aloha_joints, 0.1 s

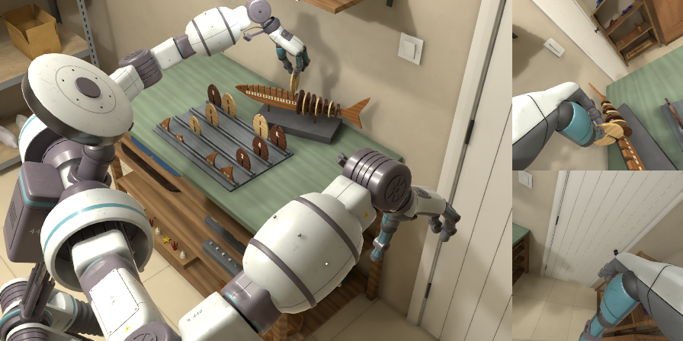R joints 33 109 20 98 105 -74 15, 616 -560 516, 0 0 -100, 100 0 0, 119, tips 21 -14 152, 30 130 154, 6 130 155. L joints 104 53 -54 66 92 -72 -49, 903 479 254, 19 9 -98, -62 78 -5, 1, tips 22 -47 153, 30 -68 154, 6 -68 155. Torso joints 421. Base. Camera 57 -1144 1360, 29 70 -65, 91 -41 -3
[1.819, 0.933, -0.950, 1.147, 1.612, -1.250, -0.848, 0.01, 0.022, -0.047, 0.153, 0.030, -0.068, 0.154, 0.006, -0.068, 0.155, 0.576, 1.908, 0.348, 1.719, 1.825, -1.294, 0.264, 1.00, 0.021, -0.014, 0.152, 0.030, 0.130, 0.154, 0.006, 0.130, 0.155, 0.421, 0.000, 0.000, 0.000]

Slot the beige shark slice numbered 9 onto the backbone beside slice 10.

[1.801, 0.937, -0.949, 1.157, 1.609, -1.237, -0.859, 0.00, 0.023, -0.063, 0.148, 0.030, -0.058, 0.150, 0.007, -0.061, 0.152, 0.575, 1.909, 0.348, 1.719, 1.825, -1.293, 0.264, 1.00, 0.021, -0.014, 0.152, 0.030, 0.130, 0.154, 0.006, 0.130, 0.155, 0.421, 0.000, 0.000, 0.000]
